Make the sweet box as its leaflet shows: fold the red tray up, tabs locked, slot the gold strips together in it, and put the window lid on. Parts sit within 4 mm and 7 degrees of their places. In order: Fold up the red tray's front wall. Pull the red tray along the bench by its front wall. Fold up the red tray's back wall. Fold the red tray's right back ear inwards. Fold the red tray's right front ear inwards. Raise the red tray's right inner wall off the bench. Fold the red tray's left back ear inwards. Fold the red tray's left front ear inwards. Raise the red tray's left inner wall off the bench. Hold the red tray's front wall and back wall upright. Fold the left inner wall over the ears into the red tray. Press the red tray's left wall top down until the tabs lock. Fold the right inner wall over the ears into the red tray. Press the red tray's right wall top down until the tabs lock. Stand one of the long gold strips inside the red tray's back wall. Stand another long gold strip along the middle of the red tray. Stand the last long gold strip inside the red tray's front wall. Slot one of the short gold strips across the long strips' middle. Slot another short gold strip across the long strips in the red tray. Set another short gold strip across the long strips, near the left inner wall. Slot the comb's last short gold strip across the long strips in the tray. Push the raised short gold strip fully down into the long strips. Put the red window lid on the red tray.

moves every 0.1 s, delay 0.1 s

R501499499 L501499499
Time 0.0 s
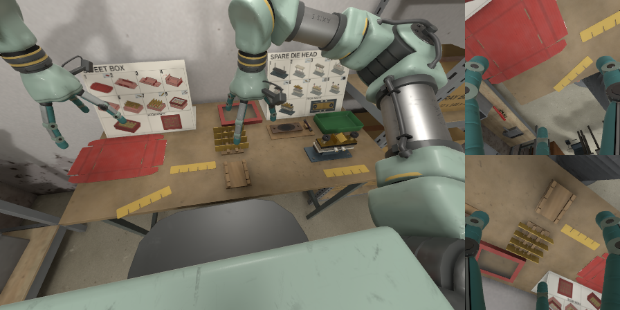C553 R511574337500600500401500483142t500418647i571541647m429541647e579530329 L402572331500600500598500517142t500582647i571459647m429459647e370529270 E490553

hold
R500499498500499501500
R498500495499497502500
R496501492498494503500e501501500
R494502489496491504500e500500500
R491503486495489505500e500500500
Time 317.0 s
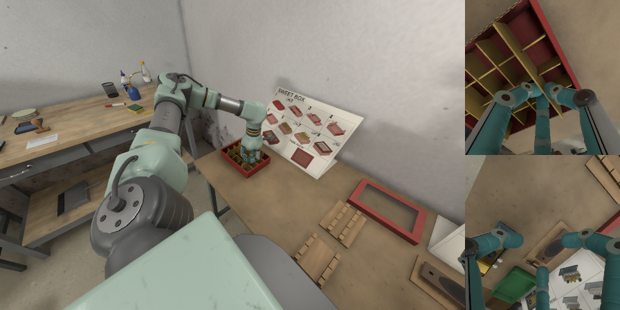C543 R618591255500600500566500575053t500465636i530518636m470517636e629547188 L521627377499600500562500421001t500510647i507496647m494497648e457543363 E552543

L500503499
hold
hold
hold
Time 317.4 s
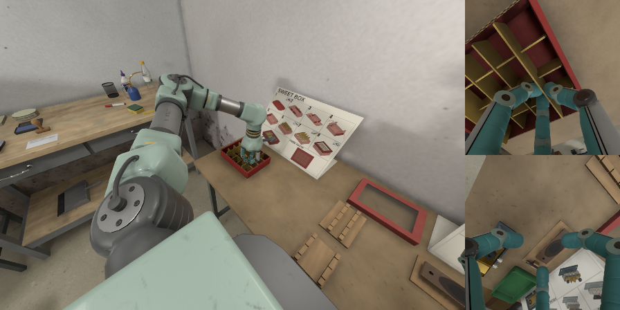C543 R618591255500600500566500575053t500465636i530518636m470517636e629547188 L521628377499600500562500421001t500510647i507496647m494497648e458544363 E552543

hold
Lt500496498i497503498m503503498
Lt500499499i499501499m501501499
Lt500501500i501500500m499500500
Lt500502500i502499500m498499500
Lt500503500i503498500m497498500
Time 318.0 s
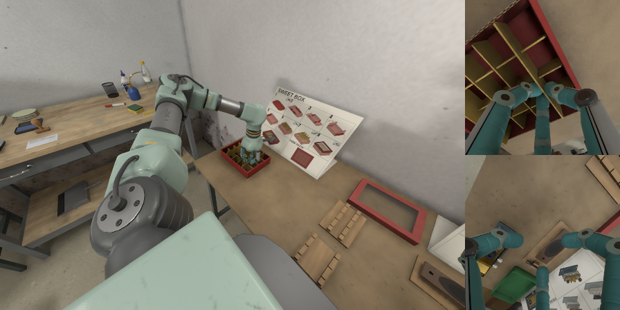C543 R618591255500600500566500575053t500465636i530518636m470517636e629547188 L521628377499600500562500421003t500512647i508496647m493496648e458544363 E552543

Lt500504500i504498500m496498500
Lt500503500i504498500m495497500
Lt500500499m497498499
Lt500498499
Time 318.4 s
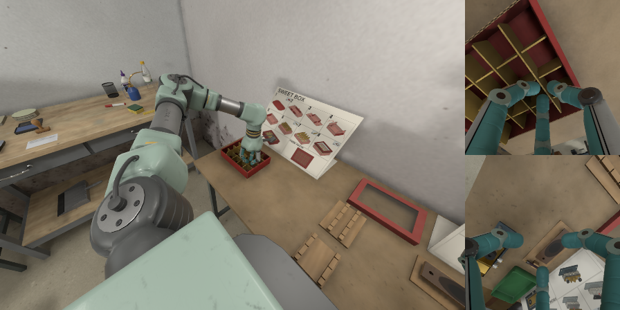C543 R618591255500600500566500575053t500465636i530518636m470517636e629547188 L521628377499600500562500421012t500516647i512493647m488493647e458544363 E552543

hold
hold
L499496499
L499492499
L499482499
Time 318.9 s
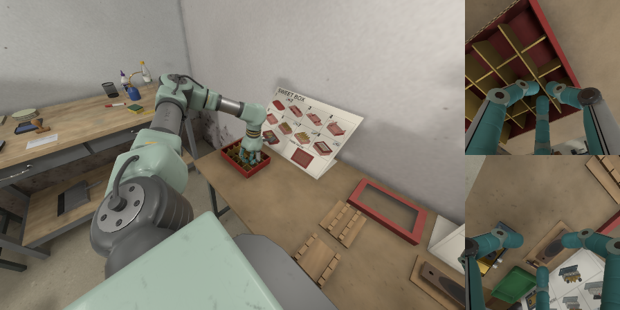C543 R618591255500600500566500575053t500465636i530518636m470517636e629547188 L521628378499600500562500421012t500514646i512493647m488493646e457543363 E552543

L500474498
L500476498
hold
hold
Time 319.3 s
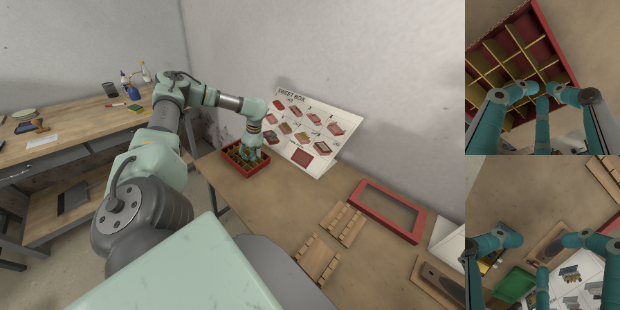C543 R618591255500600500566500575053t500465636i530518636m470517636e629547188 L521622377499600500562500421012t500514646i512493647m488493646e456541362 E552543

hold
hold
L489491512t500505500i504497499m496498500
L478486526500499499500
L466485541
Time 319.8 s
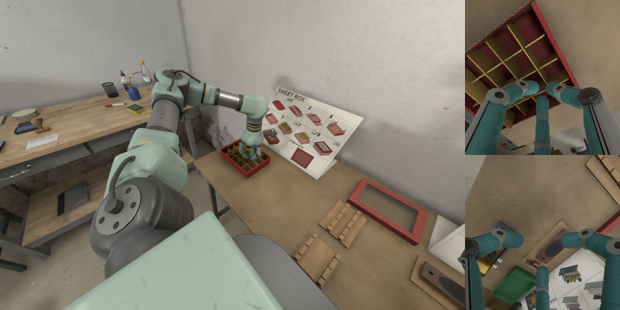C543 R618591255500600500566500575053t500465636i530518636m470517636e629547188 L520620379499600500562501421016t500516646i514492646m486492646e454541362 E552543

L461490546500498499500m498499500
L462498545
L467504540
L478506526501499500500
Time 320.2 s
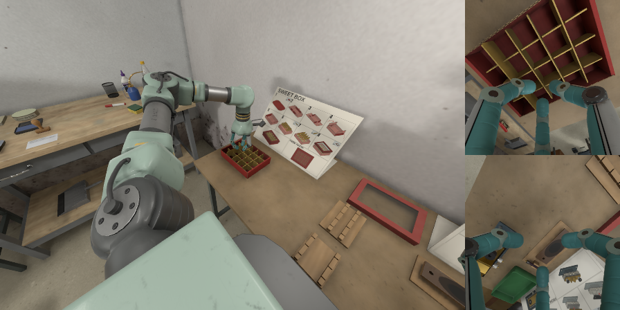C543 R618591255500600500566500575053t500465636i530518636m470517636e629547188 L509618394500600499563499423022t500519646i516490646m484491646e448543361 E552543

L488503513
hold
hold
hold
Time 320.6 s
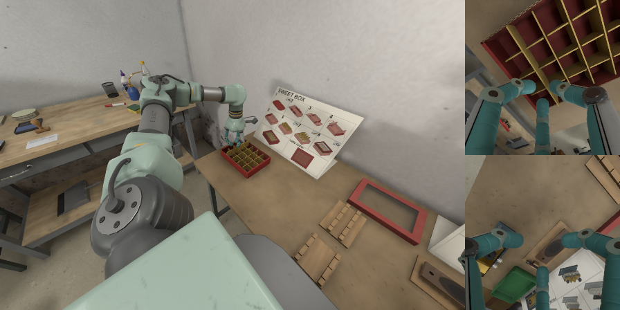C543 R618591255500600500566500575053t500465636i530518636m470517636e629548188 L504619399500600500564500423022t500519646i516490646m483491646e446544360 E552543

hold
L500505499e507499502
L499511499
L499515499
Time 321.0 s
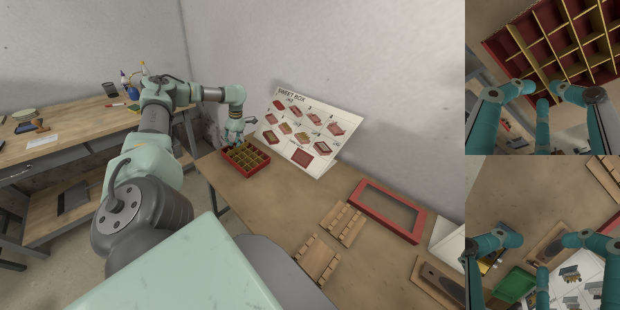C543 R618591255500600500566500575053t500465636i530518636m470517636e629548188 L504621399500600500564500423022t500519646i516490646m483491646e447544361 E552543

L499516498
L500514498
L500510498
L500505499
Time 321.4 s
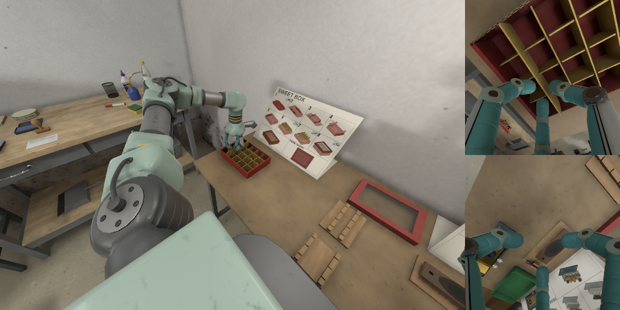C543 R618591255500600500566500575053t500465636i530518636m470517636e629548188 L504626399500600500564500423022t500519646i516490646m483491646e448546361 E552543

L500501499
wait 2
Lt500496500i498502500m503502500
Lt500495500i497502500m504502500
Lt500495500m504502500
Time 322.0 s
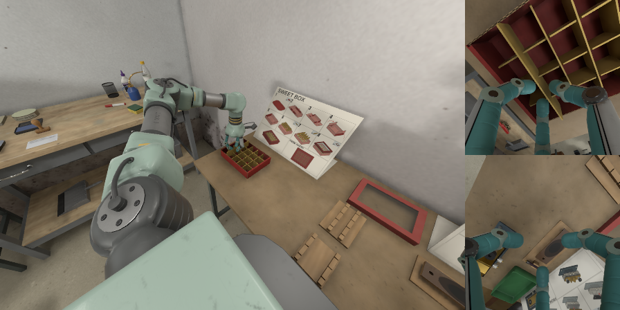C543 R618591255500600500566500575053t500465636i530518636m470517636e629548188 L504627399500600500564500423019t500517646i516491646m485491646e448546361 E552543

Lt500495500i497502500m504502500
Lt500495500i497502500m504502500
Lt500495500i497502500m504502500
Lt500495500i496502500m504503500
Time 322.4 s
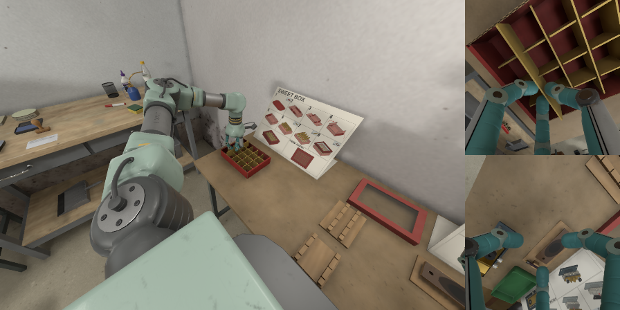C543 R618591255500600500566500575053t500465636i530518636m470517636e629548188 L504627399500600500564500423009t500511647i512493646m489494647e448546361 E552543

Lt500500499i496502500m505503500
Lt500501500i496503500m500500499
Li495503500m499500499
Li495503500
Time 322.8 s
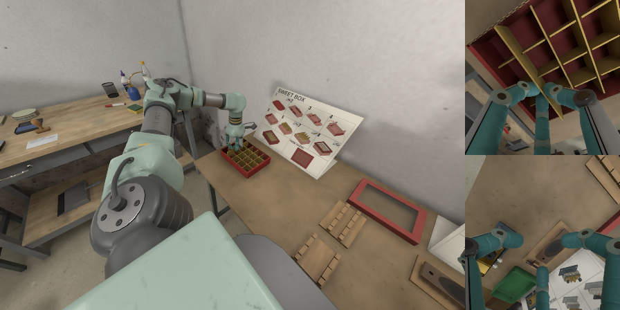C543 R618591255500600500566500575053t500465636i530518636m470517636e629548188 L504627399500600500564500423005t500511647i509495647m491495647e448546361 E552543

Lt500498499i498501499m501501500
Lt500495498i496503497m505503498
hold
hold
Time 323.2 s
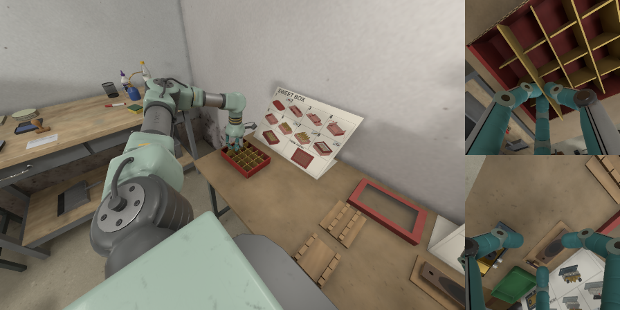C543 R618591255500600500566500575053t500465636i530518636m470517636e629548188 L504627399500600500564500423002t500510647i506495647m492495646e448546361 E552543

hold
Lt500496498
hold
L500496498
hold
L500495498
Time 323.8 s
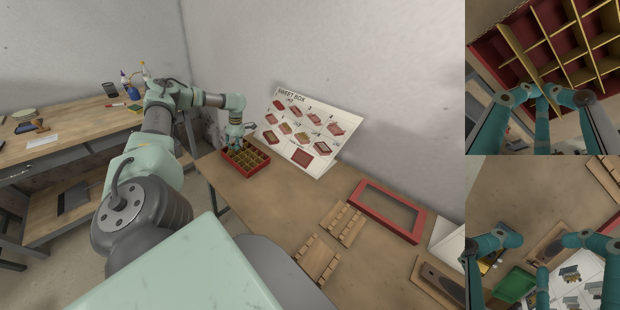C543 R618591255500600500566500575053t500465636i530518636m470517636e629548188 L504627399500600500564500423002t500510647i506495647m492495646e448546361 E552543

hold
hold
hold
hold
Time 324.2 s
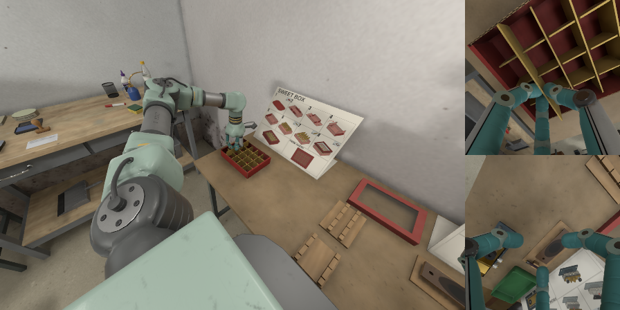C543 R618591255500600500566500575053t500465636i530518636m470517636e629548188 L504626399500600500564500423002t500510647i506495647m492495646e448546361 E552543

L498497500500500498500
L498497500500500497500
hold
L499499499
L499501499500500499500
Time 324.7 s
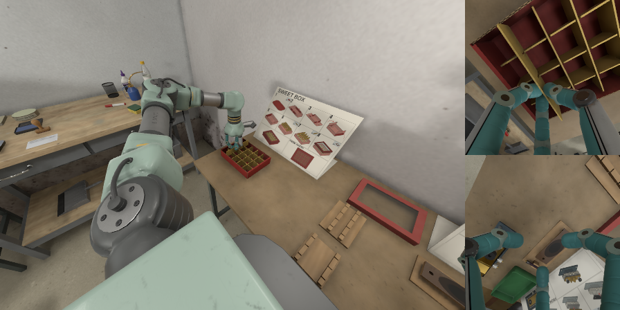C543 R618591255500600500566500575053t500465636i530518636m470517636e629548188 L504626399503600500564498423002t500510647i506495647m492495646e446546361 E552543

L499502499
L499503499
L499504498
L499504498
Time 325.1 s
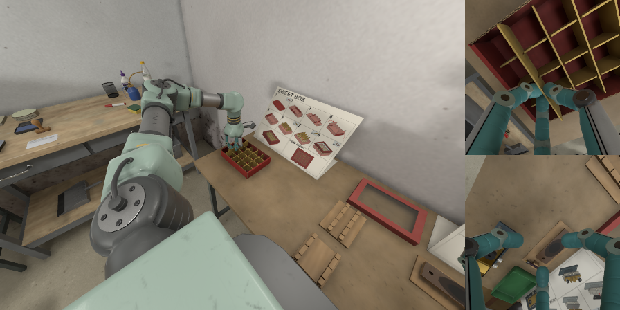C543 R618591255500600500566500575053t500465636i530518636m470517636e629548188 L504627399503600500564498423002t500510647i506495647m492495646e446547361 E552543

L500503498
hold
L500500499
hold
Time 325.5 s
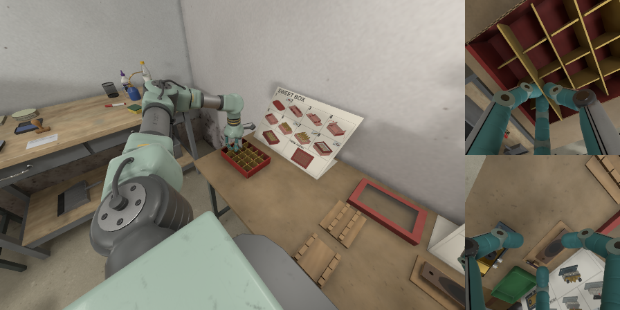C543 R618591255500600500566500575053t500465636i530518636m470517636e629548188 L504628399503600500564498423002t500510647i506495647m492495646e446547361 E552543

hold
hold
Lt500497498i497502498m502502498
Lt500499500i499501500m501501500
Lt500501500i501500500m499500500
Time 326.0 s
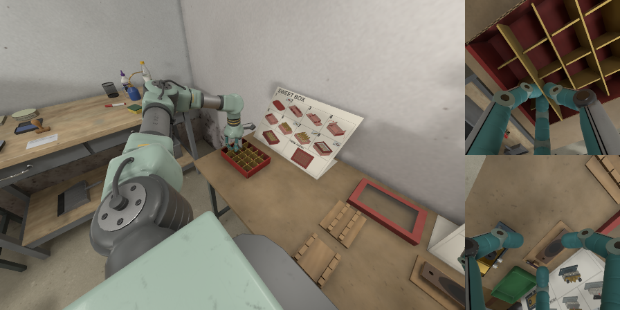C543 R618591255500600500566500575053t500465636i530518636m470517636e629548188 L504629399503600500564498423002t500510647i506495647m492495646e446547361 E552543

Lt500502500i502499500m498499500
Lt500503500i503498500m497498500
Lt500503500i503498500m497498500
Li504498500m498499500
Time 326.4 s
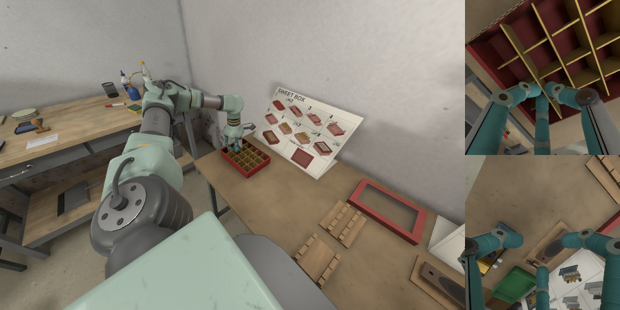C543 R618591255500600500566500575053t500465636i530518636m470517636e629548188 L504629399503600500564498423009t500513647i509493647m490493646e446547361 E552543

Li503499500
Li502500500
hold
hold
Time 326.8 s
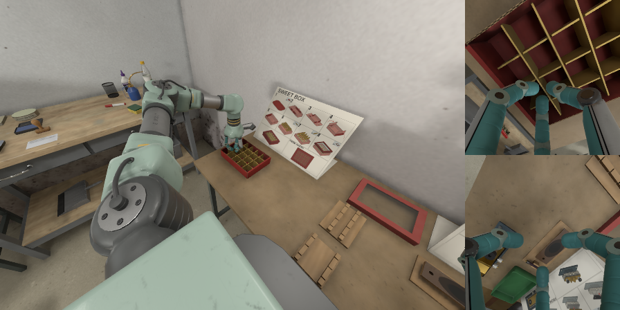C543 R618591255500600500566500575053t500465636i530518636m470517636e629548188 L504629399503600500564498423012t500514647i512493647m489493646e446547361 E552543

L500495498
L500491498
L500481498
L500474499
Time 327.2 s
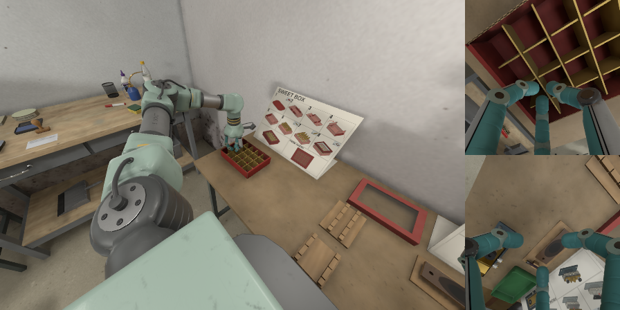C543 R618591255500600500566500575053t500465636i530518636m470517636e629548188 L504627399503600500564498423012t500514647i512493647m489493646e446547360 E552543

L500476499
hold
hold
hold
